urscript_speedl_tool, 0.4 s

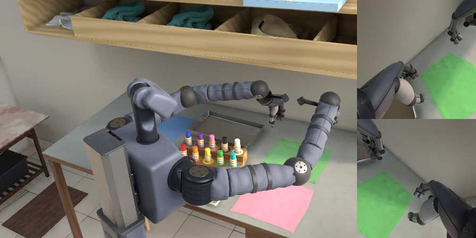R 496 949 1388, -4 100 2, 40 0 92, 49, tips 15 15 124, 23 79 125, 6 79 125, -10 40 66, -22 39 59. L 334 950 1487, 4 100 -4, -63 0 -77, 50, tips 15 -14 124, 21 -79 126, 4 -79 125, -12 -80 122, -27 -82 109. Base. Camera 1128, -5 52 85, 100 10 0

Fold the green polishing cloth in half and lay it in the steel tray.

speedl(in_tool([-0.002, 0.001, 0.031, 0.00, 0.00, 0.00]), a=5) # right
rq_move(124) # right
set_thumb([0.000, 0.000, 0.000]) # right
set_index([0.000, 0.000, 0.000]) # right
set_middle([0.000, 0.000, 0.000]) # right
set_ring([0.000, 0.000, 0.000]) # right
set_little([0.000, 0.000, 0.000]) # right
speedl(in_tool([-0.001, -0.001, 0.030, 0.00, 0.00, 0.00]), a=5) # left
rq_move(122) # left
set_thumb([0.000, 0.000, 0.000]) # left
set_index([0.000, 0.000, 0.000]) # left
set_middle([0.000, 0.000, 0.000]) # left
set_ring([0.000, 0.000, 0.000]) # left
set_little([0.000, 0.000, 0.000]) # left
set_base([0.000, 0.000, 0.000])
